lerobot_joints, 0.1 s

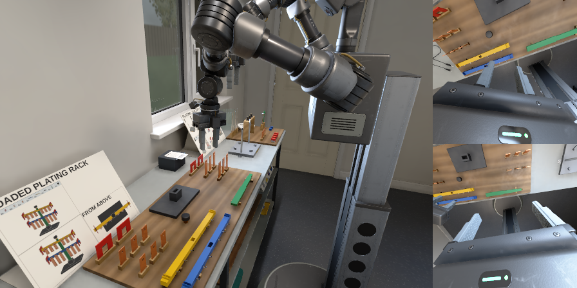R joints 151 -1 -135 105 -30 49 -162, 454 -51 510, 0 0 -100, 0 -100 0, 110. L joints 119 27 -123 118 -63 12 138, 472 212 324, 2 2 -100, -63 -77 -3, 44. Torso joints 850. Base. Camera 195 1021 654, 28 -89 -36, -95 -30 1
{"right_j1.pos": 151.4, "right_j2.pos": -0.8, "right_j3.pos": -135.0, "right_j4.pos": 105.3, "right_j5.pos": -30.3, "right_j6.pos": 49.1, "right_j7.pos": -162.3, "right_grip.pos": 100, "left_j1.pos": 118.6, "left_j2.pos": 26.6, "left_j3.pos": -122.9, "left_j4.pos": 118.3, "left_j5.pos": -62.6, "left_j6.pos": 12.4, "left_j7.pos": 138.2, "left_grip.pos": 40, "t1.pos": 850.5, "forward.pos": 0.0, "left.pos": 0.0, "turn_left.pos": 0.0}

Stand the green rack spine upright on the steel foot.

{"right_j1.pos": 151.4, "right_j2.pos": -0.8, "right_j3.pos": -135.0, "right_j4.pos": 105.3, "right_j5.pos": -30.3, "right_j6.pos": 49.1, "right_j7.pos": -162.3, "right_grip.pos": 100, "left_j1.pos": 112.3, "left_j2.pos": 20.4, "left_j3.pos": -122.7, "left_j4.pos": 119.0, "left_j5.pos": -60.9, "left_j6.pos": 6.1, "left_j7.pos": 134.9, "left_grip.pos": 40, "t1.pos": 850.5, "forward.pos": 0.0, "left.pos": 0.0, "turn_left.pos": 0.0}
